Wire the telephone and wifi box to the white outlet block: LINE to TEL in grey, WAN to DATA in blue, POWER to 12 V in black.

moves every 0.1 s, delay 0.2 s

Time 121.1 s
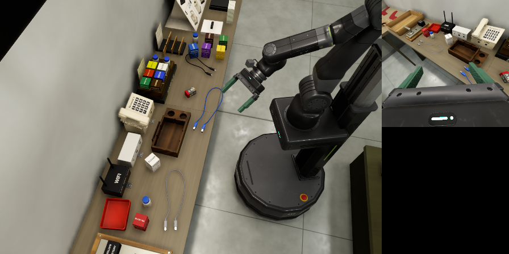C558 R541748435431557456452509587110e649648451

hold
B502495500
B507483500
B514469500
B518459500
B519456500
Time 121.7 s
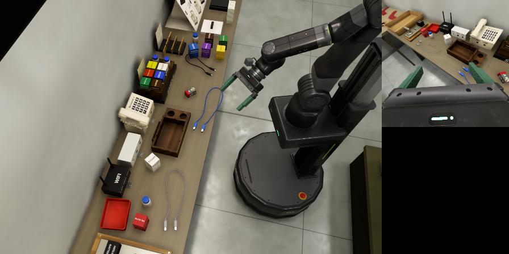C558 R538747441431557456452509587110e645648457

B517462500
B511474500
B504489500
hold
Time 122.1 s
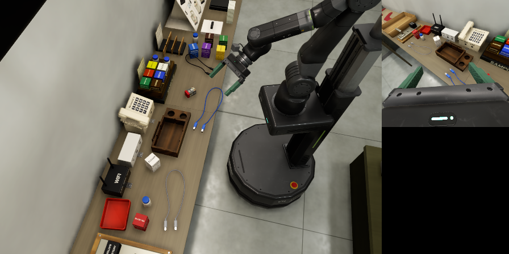C558 R528748458431557456452509587110e636648473

hold
hold
hold
hold
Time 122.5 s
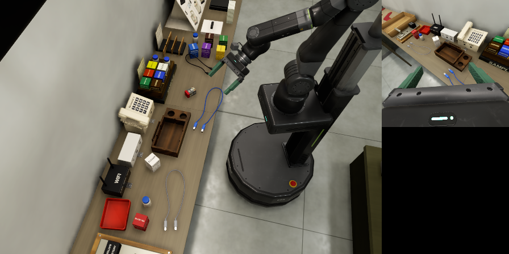C558 R529748457431557456452509587110e636648473

hold
hold
R496502491500497499460
R491505480501493498460
R485509468502489497460
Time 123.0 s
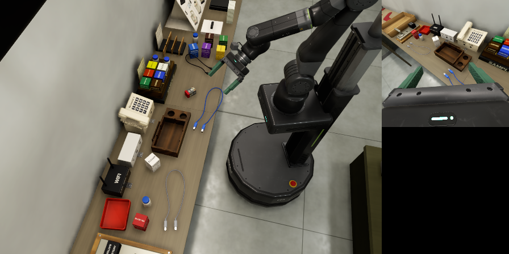C558 R528748457431557456452509587110e635648473

R481510460502486496460
R479511455503485496460
R479512453503485497462
R479512452503485497500
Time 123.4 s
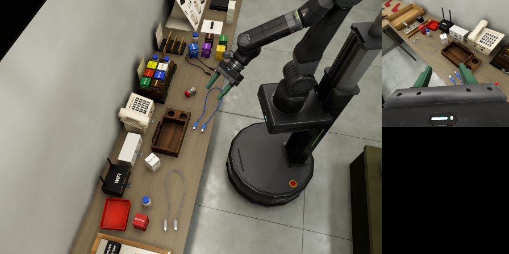C558 R521752442443562446437510577047e618647474

R479511453503485497500
R479511453503486498500
R479511454503487498500
R479511454503487499500
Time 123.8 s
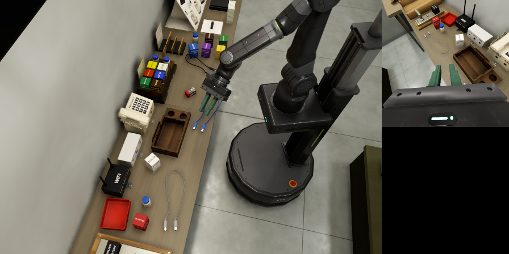C558 R512757421459567439422509562019e597649467

R479511454503487499500
R479511455503487499500
R479510455503487500500
R478510455503488500500
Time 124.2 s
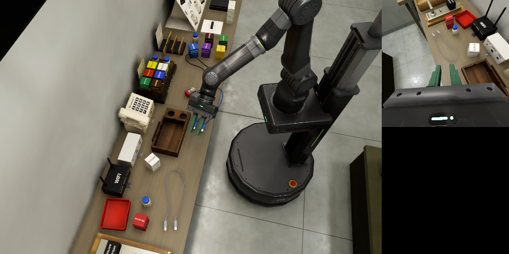C558 R502762401473572436412508546019e581656456

R479511455504488500500
R479511455504488501500
R479510455503489502500
R478510456503490502500
